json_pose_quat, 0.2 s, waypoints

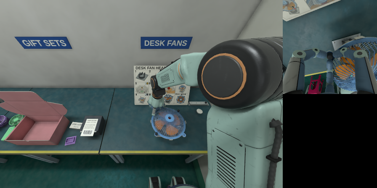R 436 121 124, 0 0 -100, -73 -68 0, 19, tips 0 -18 132, 16 8 133, -15 8 132. Base. Camera 53 210 708, 67 0 -74, 0 -100 0
{"arm": {"position": [0.436, 0.121, 0.124], "rotation": [0.001, 0.918, -0.398, 0.000], "gripper": 0.019, "thumb": [0.000, -0.018, 0.132], "index": [0.016, 0.008, 0.133], "middle": [-0.015, 0.008, 0.132]}, "base": [0.000, 0.000, 0.000]}

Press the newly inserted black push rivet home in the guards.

{"arm": {"position": [0.436, 0.121, 0.136], "rotation": [-0.001, 0.917, -0.399, 0.001], "thumb": [0.000, -0.017, 0.132], "middle": [-0.015, 0.009, 0.132]}, "base": [0.000, -0.001, 0.000]}
